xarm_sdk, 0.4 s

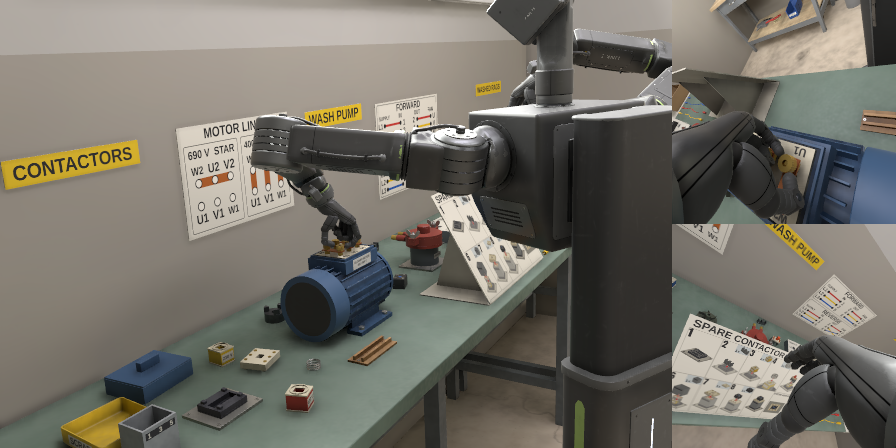R 384 -264 432, 0 0 -100, 100 0 0, 81, tips 13 -10 103, 18 89 104, 3 90 105, -11 90 102, -24 88 86. L 482 214 189, 3 18 -98, 20 96 18, 13, tips 14 -22 90, 14 -57 92, 5 -37 63, -8 -34 55, -18 -32 50. Base. Camera -792 933 599, 85 -48 -23, -50 -86 -7
right.set_servo_cartesian([383.8, -264.2, 431.7, -179.9, 0.0, 90.0])
right.set_gripper_position(850)
right.move_thumb(12.6, -10.4, 103.3)
right.move_index(17.7, 89.0, 104.3)
right.move_middle(3.3, 89.6, 105.3)
right.move_ring(-10.5, 89.9, 102.2)
right.move_little(-23.7, 87.9, 85.8)
left.set_servo_cartesian([482.1, 214.1, 189.0, 169.7, -0.3, 168.6])
left.set_gripper_position(136)
left.move_thumb(13.9, -21.5, 90.1)
left.move_index(14.3, -57.3, 91.7)
left.move_middle(5.4, -36.7, 62.7)
left.move_ring(-8.3, -34.3, 55.5)
left.move_little(-17.9, -32.3, 49.6)
base.move(0.0, 0.0, 0.0)

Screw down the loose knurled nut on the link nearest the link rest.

right.set_servo_cartesian([383.7, -264.2, 431.7, -179.9, 0.0, 90.0])
left.set_servo_cartesian([481.9, 213.9, 188.6, 169.7, -0.3, 168.6])
left.set_gripper_position(55)
left.move_thumb(14.9, -26.5, 90.1)
left.move_index(15.3, -52.3, 91.7)
left.move_middle(5.3, -36.0, 62.2)
left.move_ring(-8.3, -34.4, 55.5)
left.move_little(-17.4, -32.4, 49.2)
base.move(0.1, 0.0, 0.0)
